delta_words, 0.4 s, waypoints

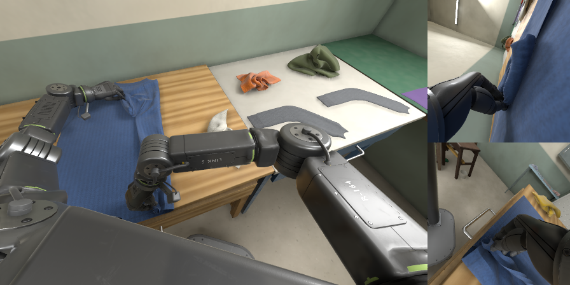R -172 475 125, 12 99 6, -88 14 -46, 0, tips 14 33 106, 19 45 106, 8 46 107, -11 39 102, -23 40 92. L -400 474 578, 17 79 58, -84 42 -33, 0, tips 12 -32 105, 18 -42 105, 3 -40 106, -10 -39 103, -23 -40 92. Base. Head 14 54. Camera 639, 0 82 58, 100 0 0

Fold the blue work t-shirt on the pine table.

R left 1 near 1 tipaway 0 open 33t499482498i499518499m496516498r500521500l499522501 L right 1 away 1 tipaway 0 open 32t500515499i499480499m500478498r500479500l500479500 B500500500
